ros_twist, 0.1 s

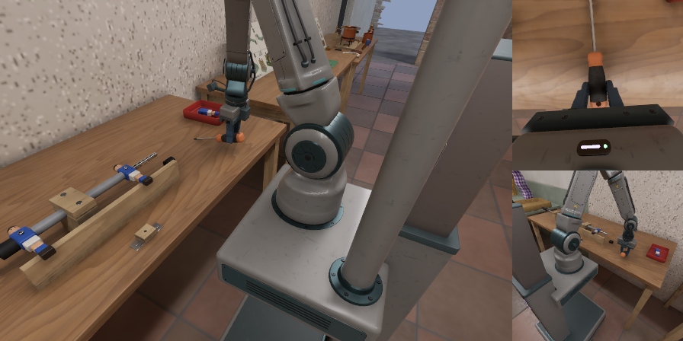R 378 -196 53, 10 -1 -99, 6 -100 1, 32. Base. Camera -29 470 490, 35 -73 -59, -89 -45 3

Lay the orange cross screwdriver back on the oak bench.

twist: {linear: {x: -0.022, y: -0.002, z: -0.079}, angular: {x: 0.00, y: 0.18, z: -0.01}}
gripper: {position: 0.025}
cmd_vel: {linear: {x: 0.000, y: 0.000}, angular: {z: 0.00}}
